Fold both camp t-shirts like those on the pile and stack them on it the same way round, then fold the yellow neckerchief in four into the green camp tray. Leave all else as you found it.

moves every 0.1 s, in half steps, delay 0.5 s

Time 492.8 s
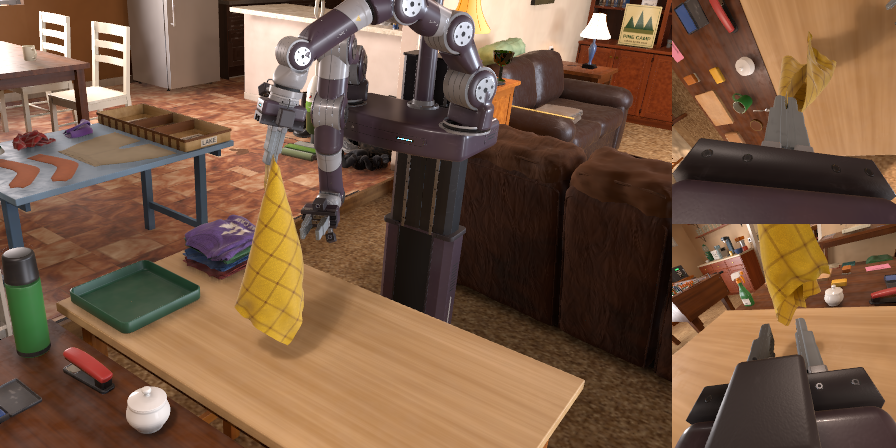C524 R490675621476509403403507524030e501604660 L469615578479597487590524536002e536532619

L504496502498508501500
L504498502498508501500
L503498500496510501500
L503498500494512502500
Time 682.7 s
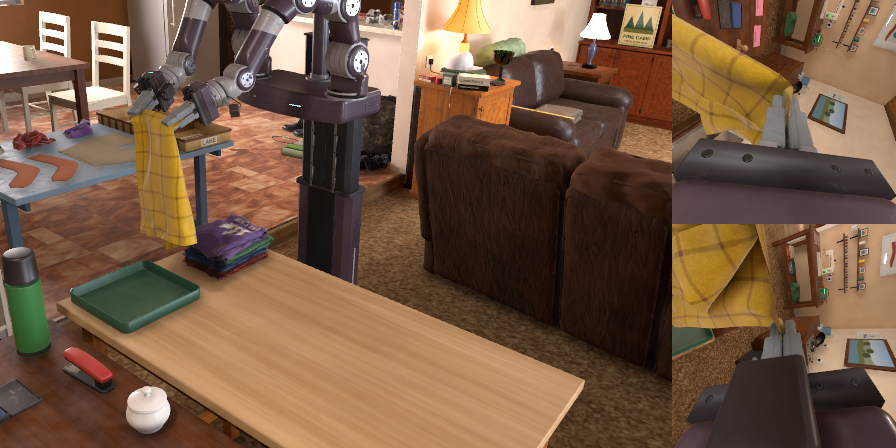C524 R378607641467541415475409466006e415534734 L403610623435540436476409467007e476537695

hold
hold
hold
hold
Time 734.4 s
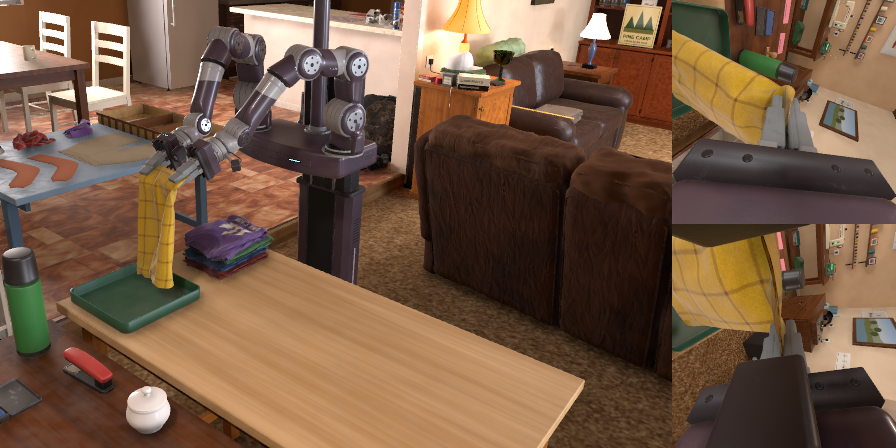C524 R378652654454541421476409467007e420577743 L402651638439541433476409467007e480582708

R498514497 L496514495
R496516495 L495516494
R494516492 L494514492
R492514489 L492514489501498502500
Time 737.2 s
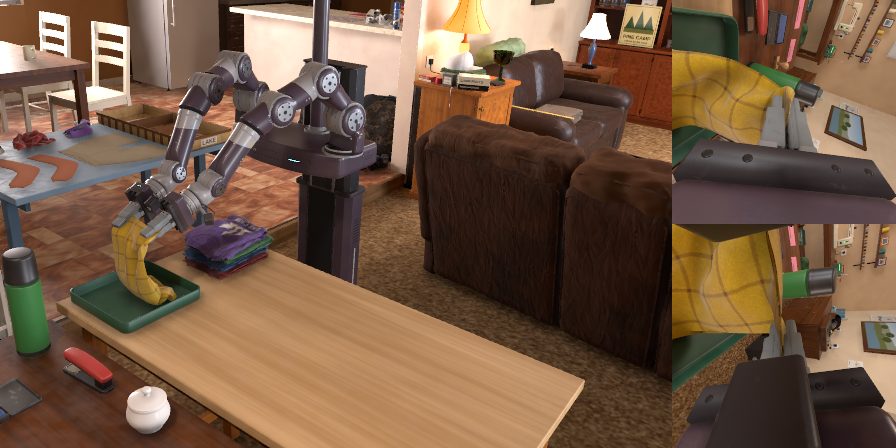C524 R362682634454541421476409467007e409607723 L387681617439541432476409467007e463612690

R489518486 L488518484
R489518486 L488518484
R488518484 L491518484
R487520485 L491518484
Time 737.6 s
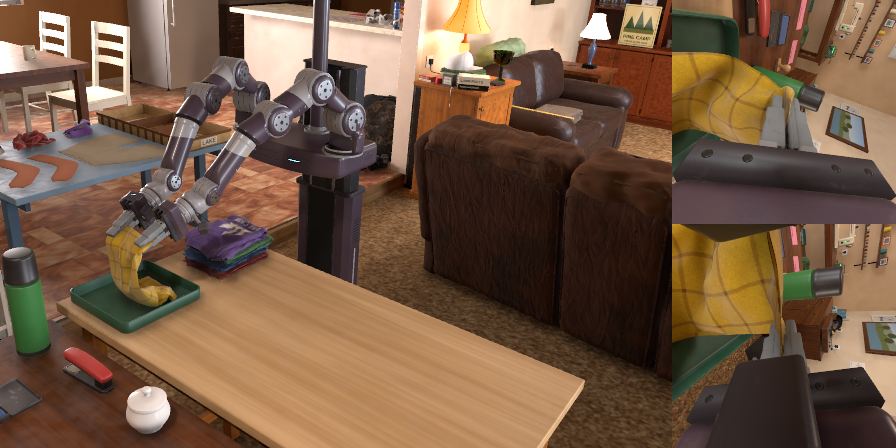C524 R359687630454541421476409467007e407614721 L384686613439541432476409467007e461618687

R488520487 L488518484
R489518486 L488516484
R489516486 L491516484
R494510492 L496508491
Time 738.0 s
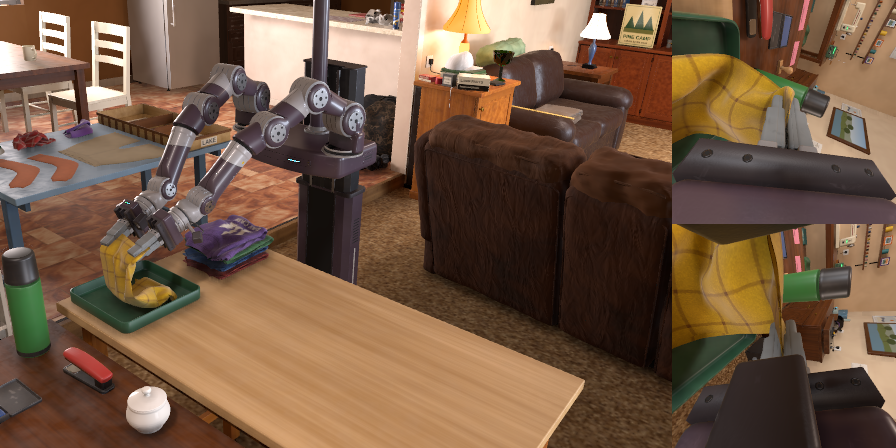C524 R357691625454541421476409467007e406621719 L381691608439541432476409467007e459625685

L500500500
hold
hold
hold
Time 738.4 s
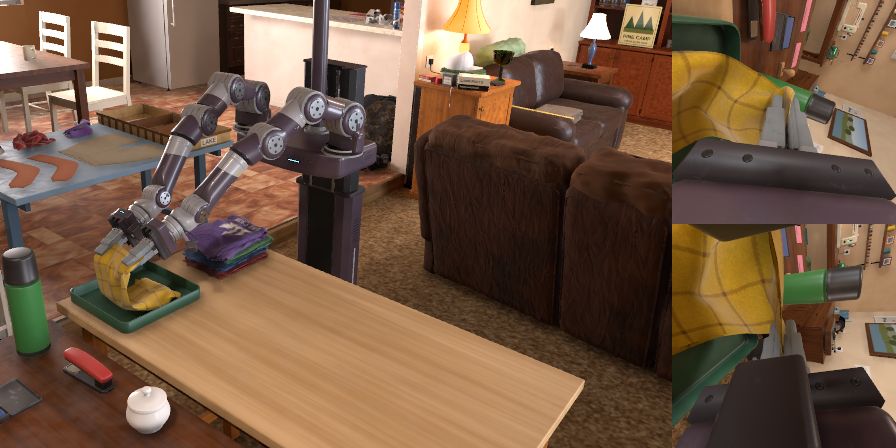C524 R354696621454541421476409467007e404629717 L378695604439541432476409467007e458632682

hold
hold
R499504498500500497500 L500508497
R498512497 L500516493500500497500
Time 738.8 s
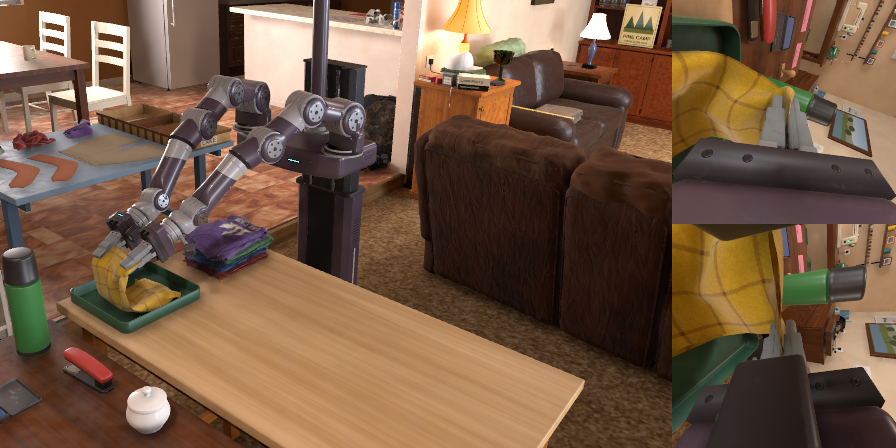C524 R353697621454541421476409467007e404632717 L377696604439540432476409467007e457635682

R498514497502500499500 L501516494
R502510499 L504512499502500499500
R504502502502502499500 L507506502503500498500
R508498507505502496500 L508500507503500498500
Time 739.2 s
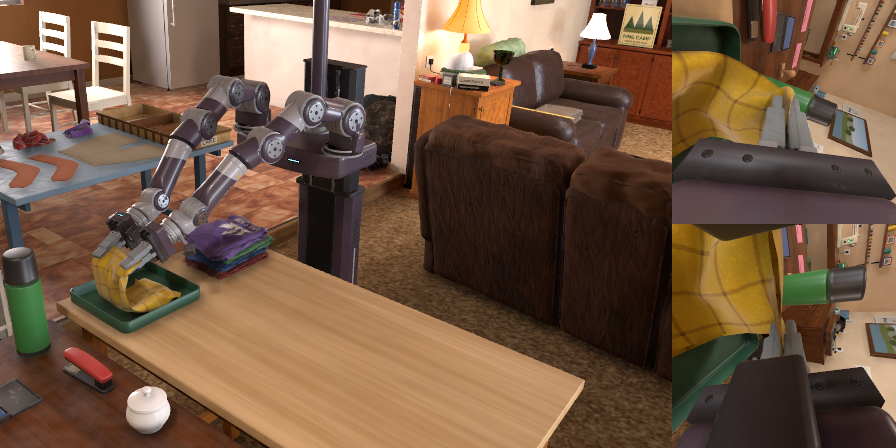C524 R353697620454541421476409467007e404632717 L377696603439540432476409467007e457635682

R512498513506500495500 L513498515505500496500
R517498520506500495500 L518500521506500495500
R518498521506500495500 L518498521506500495500
R517500520506500495500 L520502520505498494500
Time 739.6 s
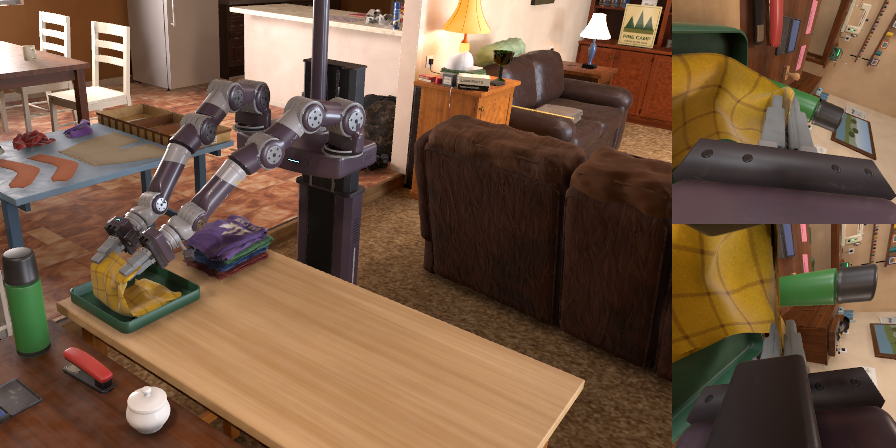C524 R352700619455543422475410466007e404636716 L377701602439543433475410466007e457639681

R517502520506500495500 L520504520505498494500
R515504521506500495500e500494500 L520506520506500495500e508490507
R517508520506500495500 L518508521506500495500
R518510521506500495500 L518510521508500494500
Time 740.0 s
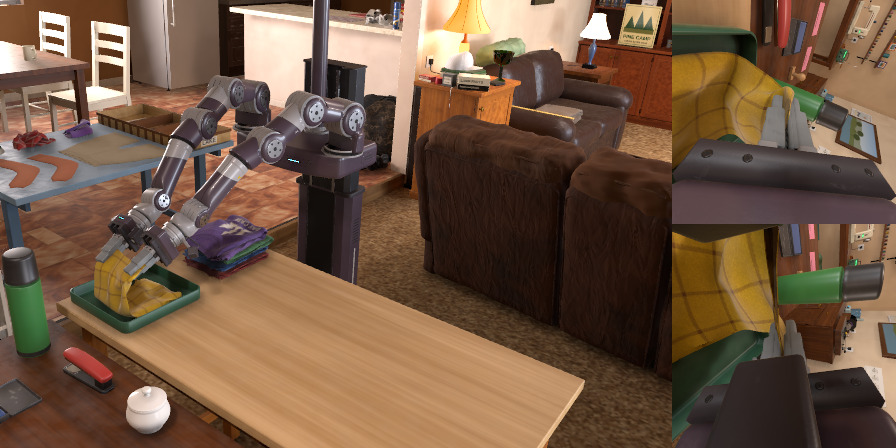C524 R355700622456547424472412462007e404632716 L380701605441547435472412462007e457635681

R517510520506500495500 L520514520508500494500
R516512518508500494500 L517512517506500495500
R515512517508500497500 L516514518506500495500
R514512519508500497500 L516512518506498495500
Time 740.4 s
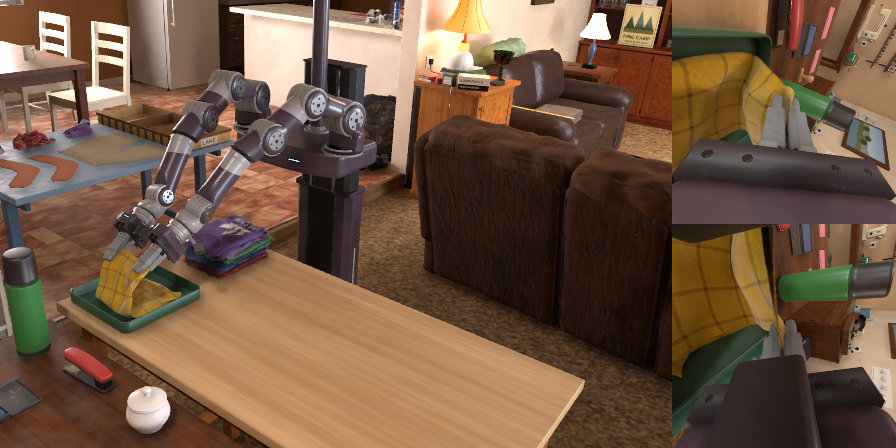C524 R358702626457552426468415458007e405627717 L384702609443552436469415458007e458630683

R513514518508502494500 L516516518507498492500
R513516518508502494500 L515516517506500495500
R515516517506500495500 L515518517506500495500
R515516517506500495500 L515518517508500494500
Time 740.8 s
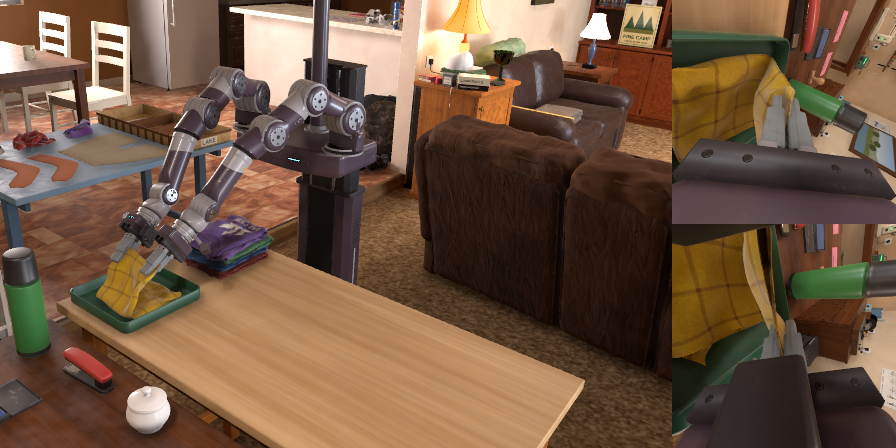C524 R362705630459558429465419453007e406624717 L387705613445557439466418454007e459627684

R512516516506500495500 L515518517508500494500
R511516514506500495500 L513516515505500494500
R511516514506500495500 L512516513504500495500
R509516513505500496500 L512516513505500496500
